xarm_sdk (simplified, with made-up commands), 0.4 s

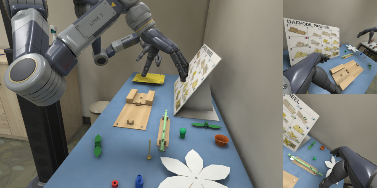R 505 -211 1019, 0 0 -100, 100 0 0, 96, tips 15 -12 123, 21 106 124, 4 106 125, -13 107 122, -28 104 102. L 395 250 954, -21 -76 -62, -97 26 0, 96, tips 15 12 123, 21 -106 124, 4 -106 125, -13 -107 122, -28 -104 102. Base. Camera 525 -747 1182, -14 91 -39, 99 17 3
right.set_servo_cartesian([505.4, -210.7, 1019.0, -179.8, -0.1, 90.0])
right.set_gripper_position(850)
right.move_thumb(14.9, -12.0, 123.1)
right.move_index(21.1, 105.6, 124.2)
right.move_middle(3.9, 106.3, 125.3)
right.move_ring(-12.5, 106.7, 121.6)
right.move_little(-28.2, 104.4, 102.2)
left.set_servo_cartesian([395.1, 250.0, 953.8, 179.7, -52.0, -104.9])
left.set_gripper_position(850)
left.move_thumb(15.0, 12.0, 123.1)
left.move_index(21.1, -105.7, 124.2)
left.move_middle(4.0, -106.2, 125.3)
left.move_ring(-12.5, -106.9, 121.5)
left.move_little(-28.1, -104.4, 102.2)
base.move(0.0, 0.0, 0.0)

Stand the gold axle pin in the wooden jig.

right.set_servo_cartesian([504.3, -211.0, 1015.7, -179.9, -0.1, 90.0])
left.set_servo_cartesian([394.1, 249.7, 950.4, 180.0, -51.9, -105.1])
base.move(0.3, 0.0, 0.0)
